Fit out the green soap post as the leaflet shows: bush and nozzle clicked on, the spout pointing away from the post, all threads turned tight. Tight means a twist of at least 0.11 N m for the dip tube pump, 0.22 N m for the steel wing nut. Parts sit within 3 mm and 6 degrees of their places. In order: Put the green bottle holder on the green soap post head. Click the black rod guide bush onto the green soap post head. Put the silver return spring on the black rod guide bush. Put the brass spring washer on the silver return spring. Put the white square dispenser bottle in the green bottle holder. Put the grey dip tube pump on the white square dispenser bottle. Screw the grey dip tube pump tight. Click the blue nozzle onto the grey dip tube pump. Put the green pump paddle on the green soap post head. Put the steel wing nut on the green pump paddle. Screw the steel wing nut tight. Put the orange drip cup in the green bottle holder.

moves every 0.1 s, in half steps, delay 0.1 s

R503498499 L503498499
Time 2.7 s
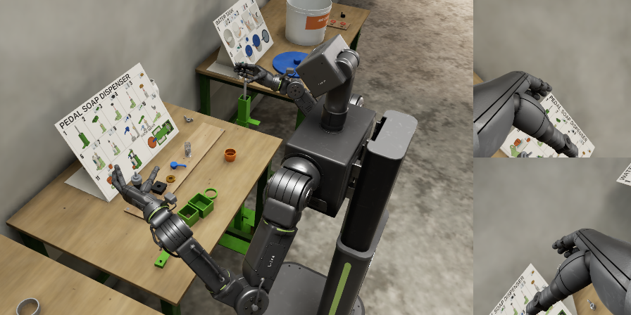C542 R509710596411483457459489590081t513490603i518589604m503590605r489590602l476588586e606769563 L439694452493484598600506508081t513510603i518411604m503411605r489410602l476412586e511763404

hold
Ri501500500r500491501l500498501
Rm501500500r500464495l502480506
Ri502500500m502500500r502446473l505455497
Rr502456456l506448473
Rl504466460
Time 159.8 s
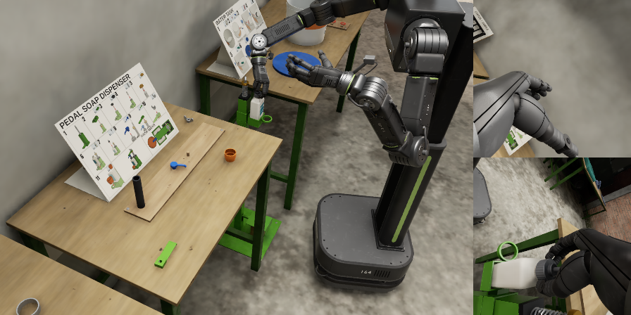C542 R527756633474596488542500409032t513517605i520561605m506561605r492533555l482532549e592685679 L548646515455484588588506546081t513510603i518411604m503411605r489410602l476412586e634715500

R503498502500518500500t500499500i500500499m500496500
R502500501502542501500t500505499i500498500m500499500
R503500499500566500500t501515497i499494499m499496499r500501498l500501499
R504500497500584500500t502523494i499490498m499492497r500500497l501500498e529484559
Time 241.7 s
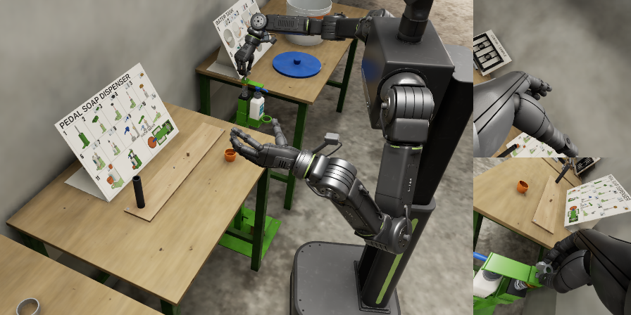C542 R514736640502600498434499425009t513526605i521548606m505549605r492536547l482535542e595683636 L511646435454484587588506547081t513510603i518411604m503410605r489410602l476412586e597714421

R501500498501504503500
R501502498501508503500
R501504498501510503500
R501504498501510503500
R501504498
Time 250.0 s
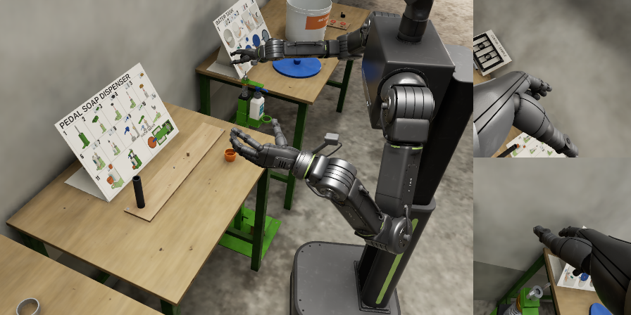C542 R510731641474594520443468576036t561565579i522611590m504615597r487581603l475556587e611699629 L511646435454484587588506547081t513510603i518411604m503411605r489410602l476412586e597714421

Rt497497503i495486511m499488508r500500499l499509493
Rt495485510i492459522m499451518r501468514l501490507
Rt486473510i494435518m501419496r504430502l507455512
Rt476464503i497439507m502427467r506425472l513435489
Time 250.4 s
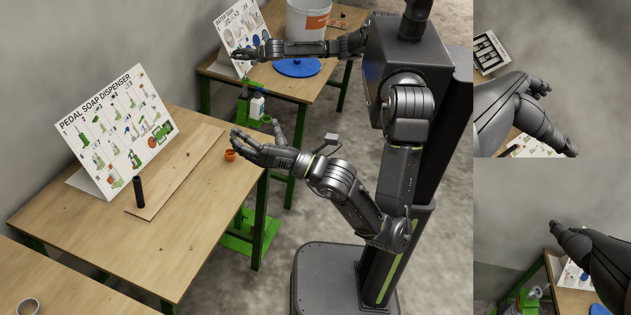C542 R510731641474594520443468576013t549580569i517602597m503610599r486608592l466598577e611699629 L511646435454484587588506547081t513510603i518411604m503411605r489410602l476412586e597714421

Rt474466495i500461498m501458461r505451456l513446468
Rt483478494i501484497m500488477r502484465l510475468
Ri500496499l504496483
Rm501499495r500500496l501499495
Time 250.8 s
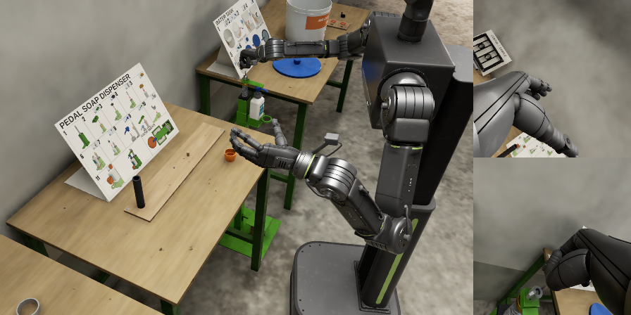C542 R510731641474594520443468576000t525545571i514543605m505538569r492534563l480533562e611699629 L511646435454484587588506547081t513510603i518411604m503411605r489410602l476412586e597714421

R503502499502500501500t499498499i500499500l500500496
R503512499t497498499i500498499l500501497
R503522499i500498500m500500499
R503526499i500499500
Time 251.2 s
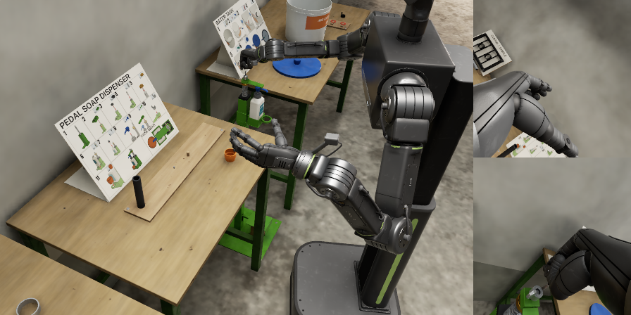C542 R510731641473594520443468575000t520539568i514541605m505536563r492534556l481532551e611699629 L511646435454484587588506547081t513510603i518411604m503411605r489410602l476412586e597714421

R502526501i500499500
R502524501i500501500
R503520499
Ri500501500
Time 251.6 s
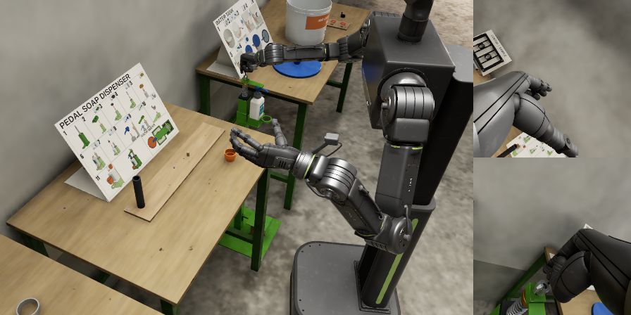C542 R510736641473594520443468575000t517537567i515539604m505536563r492534556l481533550e611701628 L511646435454484587588506547081t513510603i518411604m503411605r489410602l476412586e597714421

hold
hold
hold
R504500505i500501501
R505502507
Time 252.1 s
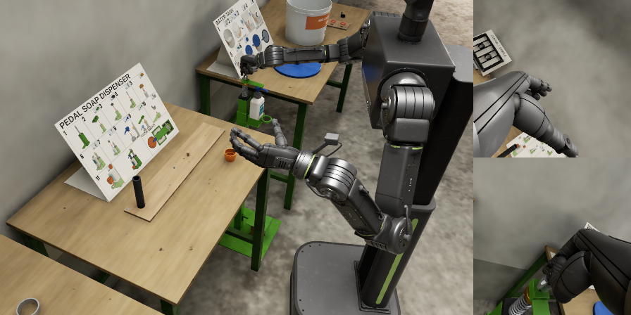C542 R511737641473594520443468575000t517537567i515538604m505536563r492534556l481533550e611702627 L511646435454484587588506547081t513510603i518411604m503411605r489410602l476412586e597714421

R509502512
R512500511i500501500
R518498512
R525498509e520486513
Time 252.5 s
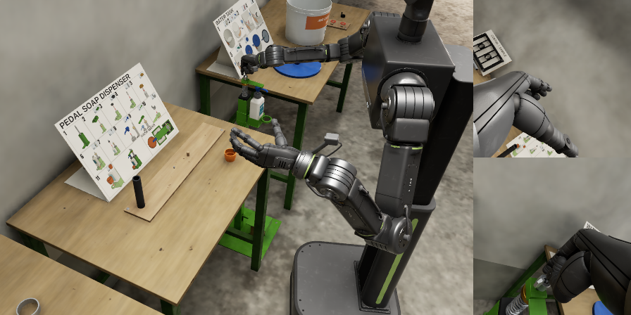C542 R512738643473594520443468575000t517537567i515539604m505536563r492534556l481533550e612701628 L511646435454484587588506547081t513510603i518411604m503411605r489410602l476412586e597714421

R529500505i500499500e523484513
R530500500i500499500e524486511
R531500494e524490506
R529500489i500498499e520496504
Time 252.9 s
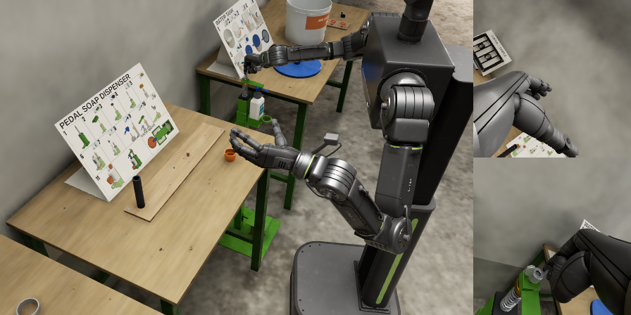C542 R515738644473594520443467575000t517537567i515542605m505536563r492534556l481533550e616699630 L511646435454484587588506547081t513510603i518411604m503411605r489410602l476412586e597714421

R524498481e516500500
R518498476e511504497
R508498473e501508494
R502500471e495510493
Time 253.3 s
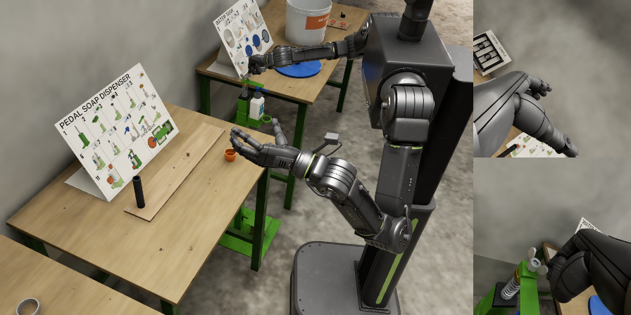C542 R519738642473594520443468575000t517537567i515540604m505536563r492534556l481533550e619698630 L511646435454484587588506547081t513510603i518411604m503411605r489410602l476412586e597714421

R494498474
R486498476
R480498482i499500500
R476498486
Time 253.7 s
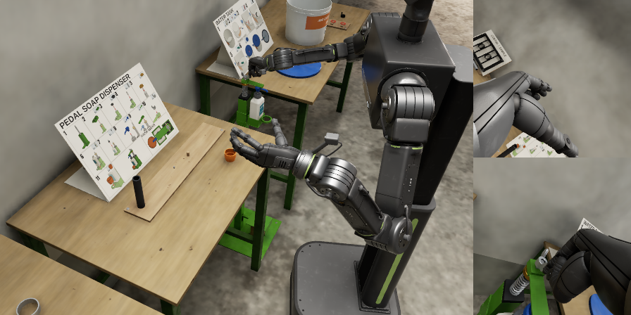C542 R518738638473594520443468575000t517537567i515538604m505536563r492534556l481533550e618700629 L511646435454484587588506547081t513510603i518411604m503411605r489410602l476412586e597714421

R474500493i499501500
R473500499i499502501
R474500506
R476498514i499502501
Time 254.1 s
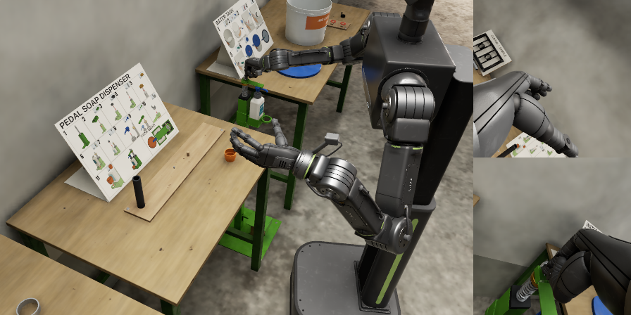C542 R514738636473594520443468575000t517537567i515537604m505536563r492534556l481533550e614702627 L511646435454484587588506547081t513510603i518411604m503410605r489410602l476412586e597714421

R482498520i499504501
R487498523
R494498527i499504501
R501500528
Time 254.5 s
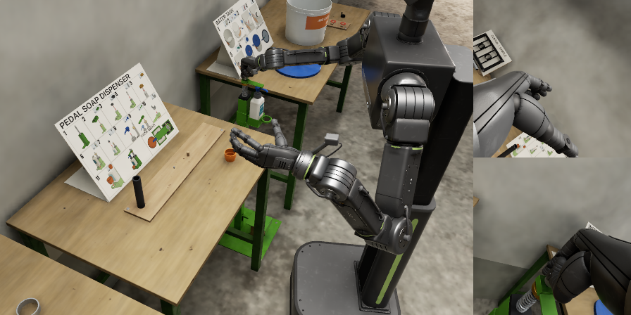C542 R511738638473594520443468575000t517537567i515537603m505536563r492534556l481533550e611703626 L511646435454484587588506547081t513510603i518411604m503411605r489410602l476412586e597714421

R510500526
R517500523i499505502
R522500519i499506502
R527500513
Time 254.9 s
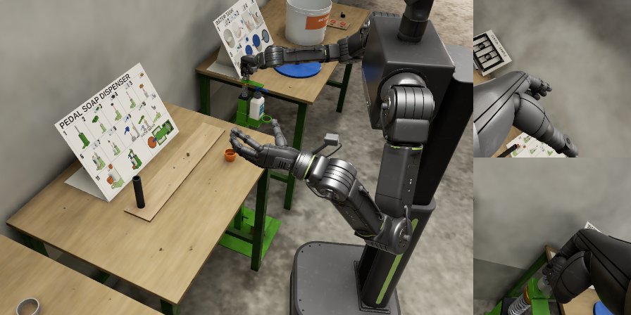C542 R511738642473594520443468575000t517537567i515537604m505536563r492534556l481533550e612701628 L511646435454484587588506547081t513510603i518411604m503411605r489410602l476412586e597714421

R530500508i498507502
R533498502e525486512
R532500492e525488509
R528500486i499502500e519492506
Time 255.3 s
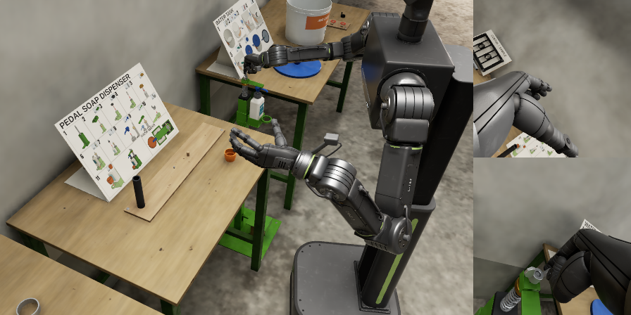C542 R515738644473594520443467575000t517537567i514545606m505536563r492534556l481533550e616699629 L511646435454484587588506547081t513510603i518411604m503411605r489410602l476412586e597714421

R522500480i500498499e515498502
R517500477i500496499e510502499
R510498474i500498500
R503500474i500498499
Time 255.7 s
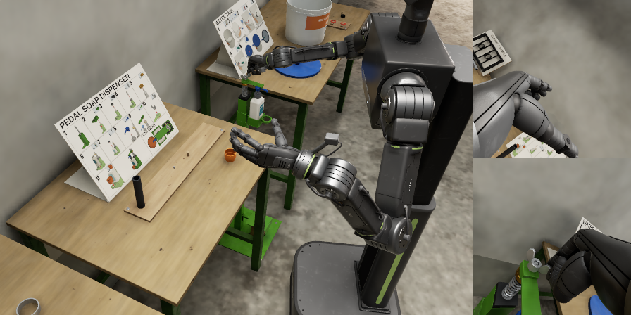C542 R519738642473594520443467575000t517537567i514545606m505536563r492534556l481533550e619698630 L511646435454484587588506547081t513510603i518411604m503411605r489410602l476412586e597714421

R496500475i500497499
R489498475i500496499
R482498479i501495498
R477498485
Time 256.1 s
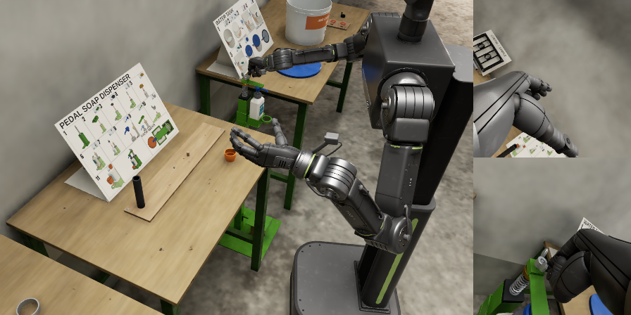C542 R518738638473594520443468575000t517537567i514543606m505536563r492534556l481533550e618700629 L511646435454484587588506547081t513510603i518411604m503411605r489410602l476412586e597714421

R473498492
R470498497i500497499
R472498505
R475498511
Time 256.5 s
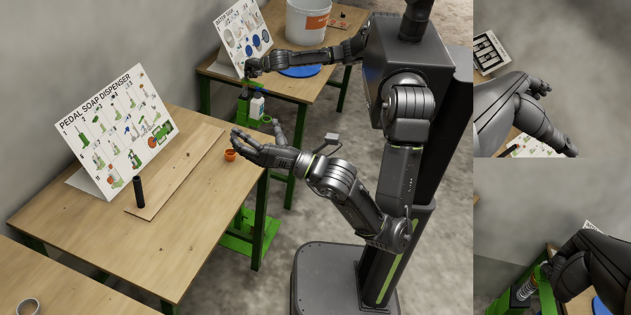C542 R514738636473594520443468575000t517537567i515538603m505536563r492534556l481533550e614702627 L511646435454484587588506547081t513510603i518411604m503411605r489410602l476412586e597714421

R482500520i499500500
R487500523i500501501
R494500527i499503501
R501500528i499504502
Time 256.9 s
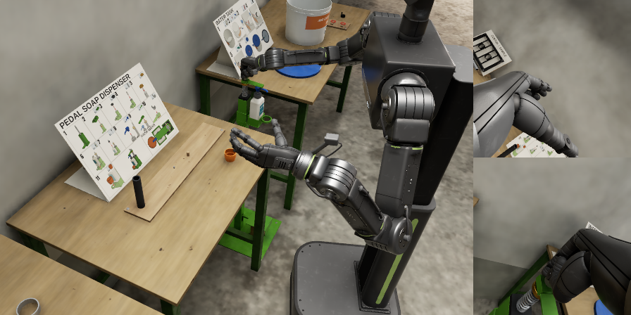C542 R511738638473594520443468575000t517537567i516534602m505536563r492534556l481533550e611703626 L511646435454484587588506547081t513510603i518411604m503411605r489410602l476412586e597714421

R508500527
R516500525i498507503
R523498520
R528498516i498507502e523482515
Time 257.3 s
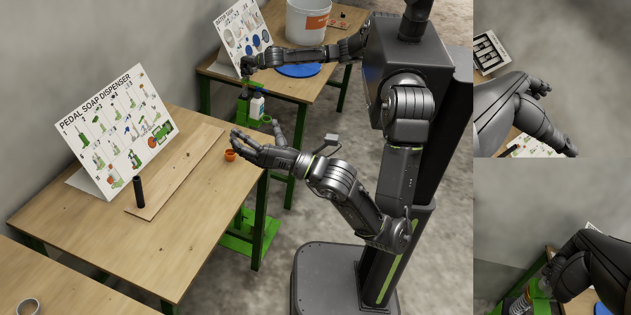C542 R511738642473594520443468575000t517537567i515536603m505536563r492534556l481533550e612701627 L511646435454484587588506547081t513510603i518411604m503411605r489410602l476412586e597714421

R532498509i498507502e524484514
R533500502i499506502e525486512
R532500492e524492506
R528500486e520494504
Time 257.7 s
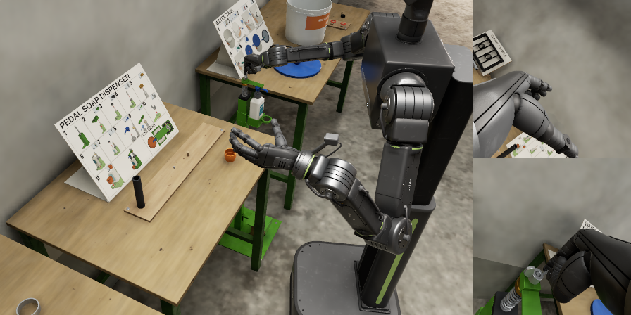C542 R515738644473594520443467575000t517537567i514543605m505536563r492534556l481533550e616699630 L511646435454484587588506547081t513510603i518411604m503411605r489410602l476412586e597714421

R524498481i499501500
R518500480
R511498483i500498500
hold
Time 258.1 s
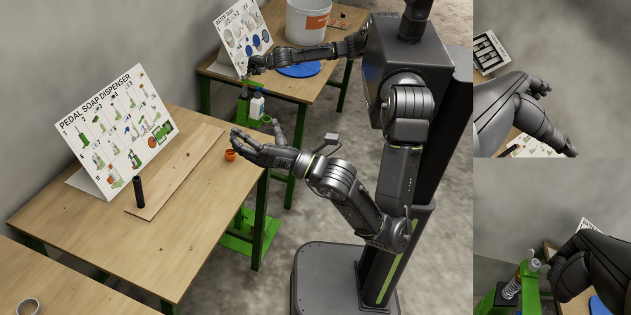C542 R519738642473594520443467575000t517537567i513547606m505536563r492534556l481533550e619698630 L511646435454484587588506547081t513510603i518411604m503411605r489410602l476412586e597714421

Ri500496499
Ri501494499
Ri501493498
Ri501493498
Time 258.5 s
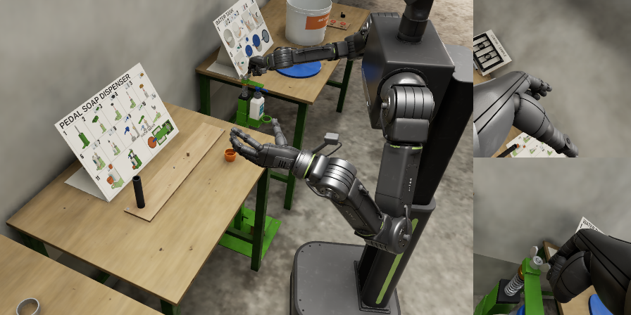C542 R519738641473594520443468575000t517537567i513547607m505536563r492534556l481533550e619699630 L511646435454484587588506547081t513510603i518411604m503411605r489410602l476412586e597714421

Ri501493498
R503498495
R501498487i501493498
R497498480i501492498
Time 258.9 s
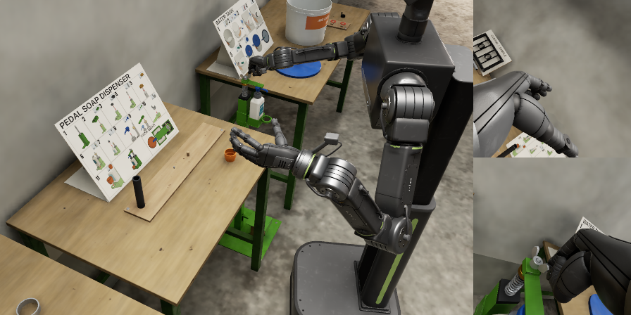C542 R519738641473594520443468575000t517537567i514544606m505536563r492534556l481533550e619699630 L511646435454484587588506547081t513510603i518411604m503410605r489410602l476412586e597714421

R491498475i501491497
R486498476i501492497
R479498479
R475498488
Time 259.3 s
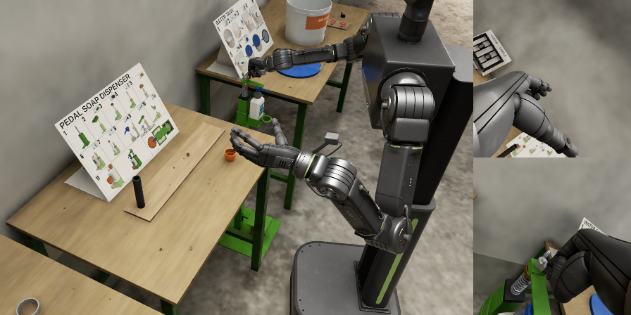C542 R518739638473594520443468575000t517537567i515539604m505536563r492534556l481533550e618701628 L511646435454484587588506547081t513510603i518411604m503410605r489410602l476412586e597714421

R473498494
R472500501
R475498509
R478498515
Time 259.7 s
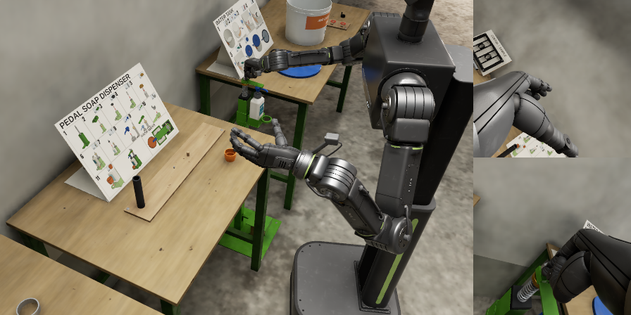C542 R514739636473594520443468575000t517537567i515534602m505536563r492534556l481533550e613703626 L511646435454484587588506547081t513510603i518411604m503411605r489410602l476412586e597714421

R484500521
R489500524i500502501
R497500526i499503501
R503500527i499504502
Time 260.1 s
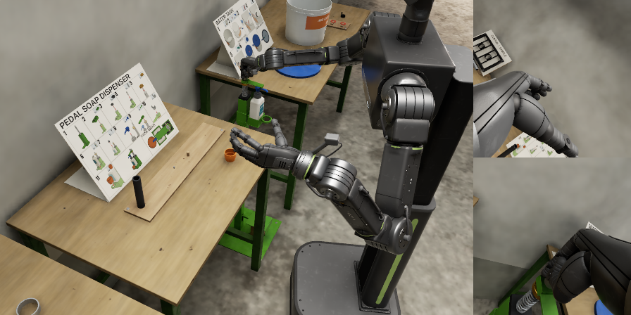C542 R510739639473594520443468575000t517537567i516533602m505536563r492534556l481533550e611703626 L511646435454484587588506547081t513510603i518411604m503411605r489410602l476412586e597714421

R511500525i499505502
R520500522i499507503
R526498519e522482514
R529500514i498508503e523482515
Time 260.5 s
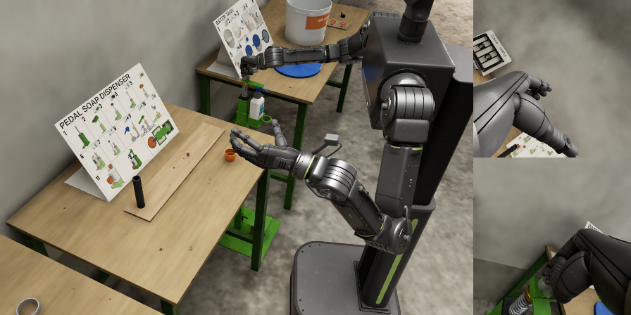C542 R511739642473594520443468575000t517537567i515535602m505536563r492534556l481533550e612701627 L511646435454484587588506547081t513510603i518411604m503411605r489410602l476412586e597714421

R533500507i498508502
R532500500i498507502
R532500492
R527498485
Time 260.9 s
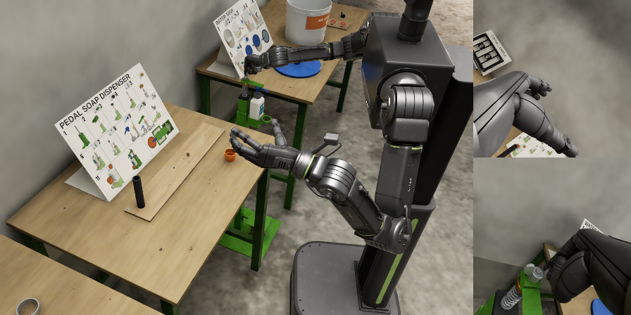C542 R515739644473594520443467575000t517537567i514543606m505536563r492534556l481533550e616699630 L511646435454484587588506547081t513510603i518411604m503411605r489410602l476412586e597714421

R522498480i500499499
R515498477i500496499
R507500474i501495498
R501500473i501491498
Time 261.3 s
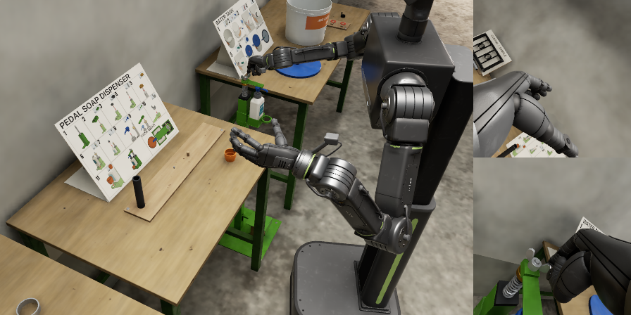C542 R519739641473594520443467575000t517537567i513548606m505536563r492534556l481533550e619699630 L511646435454484587588506547081t513510603i518411604m503411605r489410602l476412586e597714421

R492498473i501492498
R486498476
R479498479i501494498
R476498486
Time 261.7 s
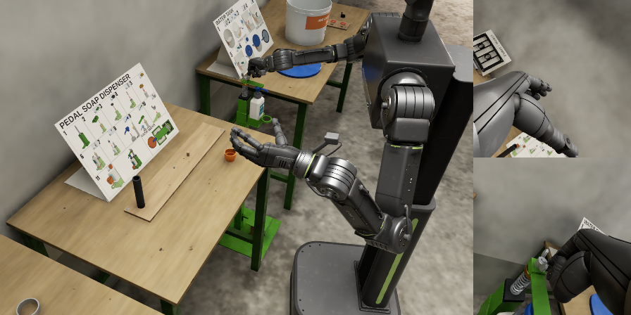C542 R518739638473594520443468575000t517537567i514544606m505536563r492534556l481533550e618701628 L511646435454484587588506547081t513510603i518411604m503410605r489410602l476412586e597714421

R472498493i501496498
R470500500499500502500i500497499
R473498508
R476500514
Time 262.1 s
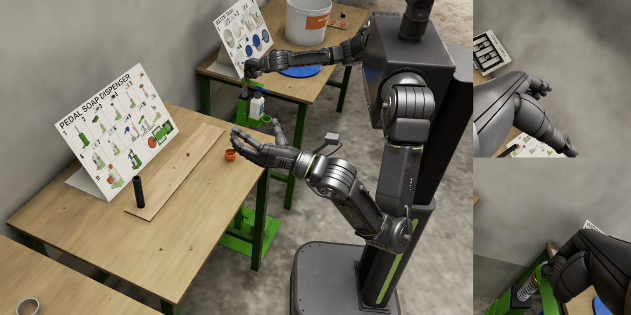C542 R514739636473594520443468575000t517537567i515537603m505536563r492534556l481533550e614703626 L511646435454484587588506547081t513510603i518411604m503411605r489410602l476412586e597714421

R482500520i500501500
R489500524
R497498526
R503500527i499504502
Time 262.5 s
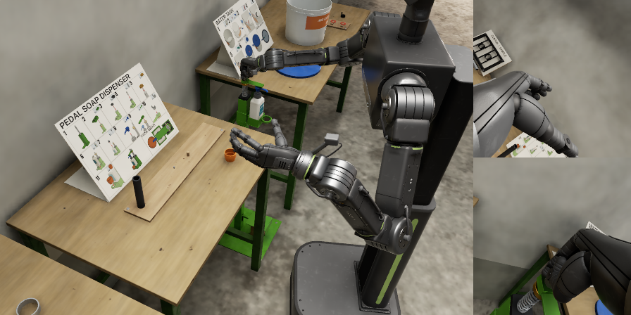C542 R511739638473594520443468576000t517537567i516534602m505536563r492534556l481533550e611703626 L511646435454484587588506547081t513510603i518411604m503411605r489410602l476412586e597714421

R508500523e507486513
R513500518
R515500515
R516500513i499504502
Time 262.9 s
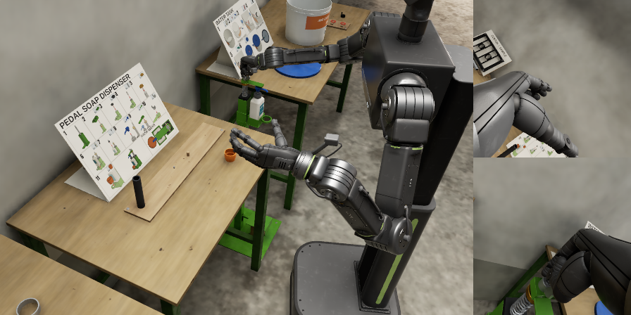C542 R511739642473594520443467575000t517537567i516533602m505536563r492534556l481533550e612701627 L511646435454484587588506547081t513510603i518411604m503411605r489410602l476412586e597714421

R517500514i499505502
R520500513
R522500514i498507502
R523500515i498508502
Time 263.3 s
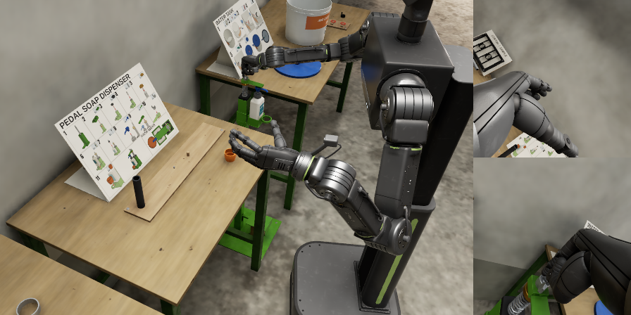C542 R512739642472594520443467575000t517536568i515534602m505536563r492534556l481533550e613700628 L511646434454484587588506547081t513510603i518411604m503411605r489410602l476412586e597714421

R525500516i498508502
R528500516i498509502
R530502517
R530502517i498509502
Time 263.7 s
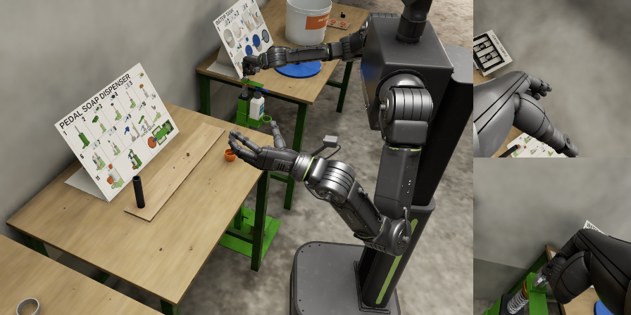C542 R513738642472594519443467575000t517536568i515536603m505536563r492534556l481533550e615699629 L510647434454484587588506547081t513510603i518411604m503410605r489410602l476412586e597714421

R529502518i498509502
Ri498507502
Ri498507502
Ri497507501
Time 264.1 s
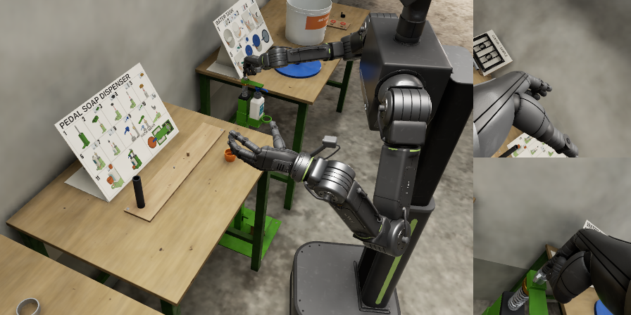C542 R514738642471594519442467575000t517537567i516539604m505536563r492534556l481533550e617699629 L510647434454484587588506547081t513510603i518411604m503411605r489410602l476412586e597714421

hold
hold
R524502523503504495500
R527502522504506493500i496507501
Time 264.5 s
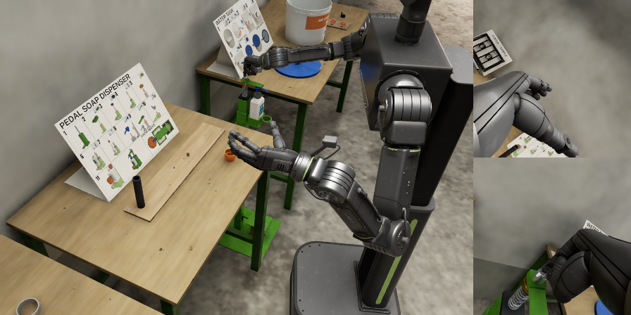C542 R514738641471594519442467575000t517537567i516540605m505536563r492534556l481533550e617699630 L510647434454484587588506547081t513510603i518411604m503411605r489410602l476412586e597715421

hold
R528502520i496507501
R529502523
R529502523i495507501
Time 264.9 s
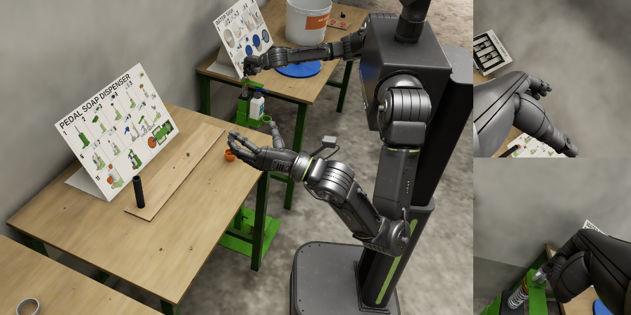C542 R514738641473594519442468575000t517537567i515540605m505536563r492534556l481533550e617699630 L510647434454484587588506547081t513510603i518411604m503411605r489410602l476412586e597715421

hold
hold
R514502519505506496500i495506501
R502500517
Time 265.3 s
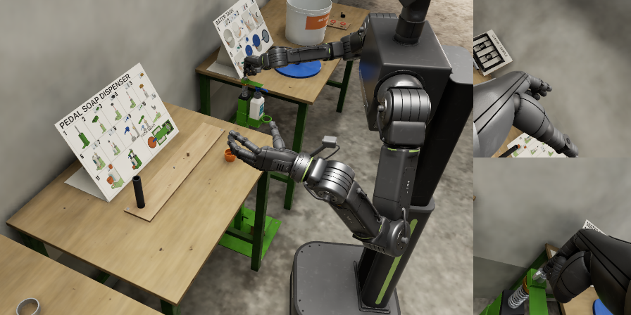C542 R514738641473594519442468575000t517537567i515541605m505536563r492534556l481533550e617699630 L510647434454484587588506547081t513510603i518411604m503411605r489410602l476412586e598715421

R492496514i495506501
R485488510
R487474507
R489460503i495509502
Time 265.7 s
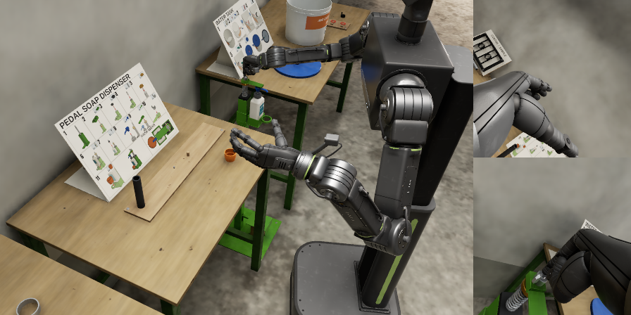C542 R513738642475594521444468576000t517537567i515536603m505536563r492534556l481533550e613701628 L511646435454484588588506547081t513510603i518411604m503410605r489410602l476412586e597715421

R492458498i495509502
R494464494i499501500
R498474495i500498500
hold
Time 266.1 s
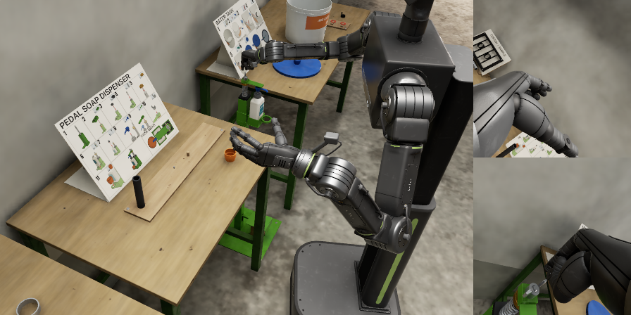C542 R512733643475594522444468576000t517537567i514543605m505536563r492534556l481533550e611700629 L511646436455484588588506547081t513510603i518411604m503411605r489410602l476412586e597714421

Ri500499500
hold
hold
hold
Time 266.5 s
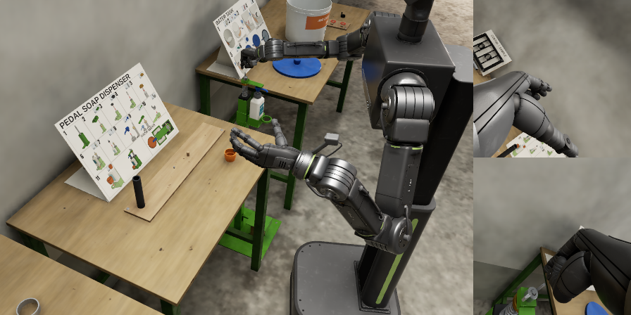C542 R511730642475594522444467576000t517537567i514541605m505536563r492534556l481533550e610699629 L511646435454484587588506547081t513510603i518411604m503410605r489410602l476412586e597714421

Rt500500502i500503501
Rt500498515i499515503m499501509
Rt498484532i501530504m499511528
Rt496464534i502538501m499535540l501500500
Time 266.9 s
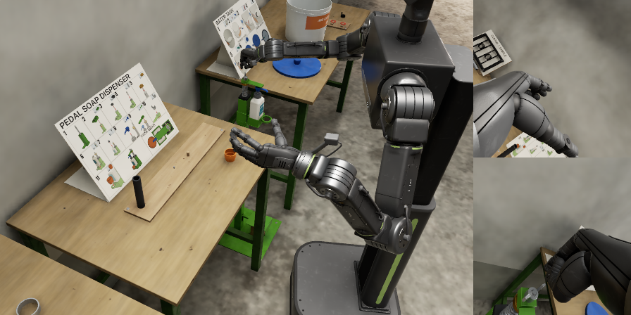C542 R511731642475594522444467576000t517537576i514547607m505536568r492534556l481533550e610699629 L511646435454484587588506547081t513510603i518411604m503411605r489410602l476412586e597714421

Rt496456521i504533498m501546533
Ri504523496m501541515
Rt499483499i504513497m501525502
Rt500493499
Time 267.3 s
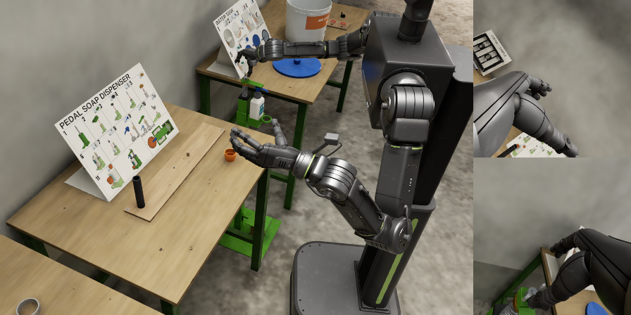C542 R511731642475594522444467576076t513494604i518584606m505582606r492534556l482533550e610699629 L511646435454484587588506547081t513510603i518411604m503411605r489410602l476412586e597714421

hold
hold
hold
R501500487504494497500t500503501i500493501m500496500
R500504470506488497500t500509501i500488501m500490500e499496502
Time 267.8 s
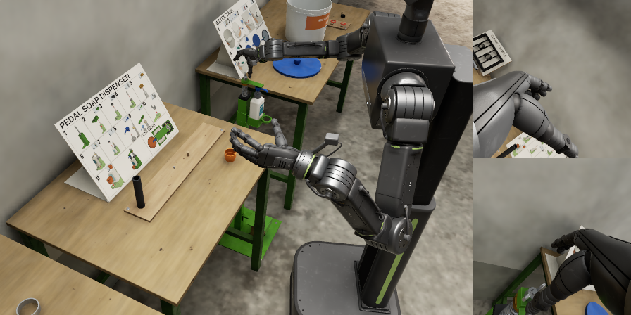C542 R511731642475594522444467576081t513490603i520589604m505589605r492534556l482533550e610699629 L511646435454484587588506547081t513510603i518411604m503411605r489410602l476412586e597714421

R499510444510476494500t500511501i500486501m500488500
R500514427514468492500t499512500i500495500m500489500
R499518412517462489500t499504500i500496500m500495500
R498518405517458489500t500504500m500497500
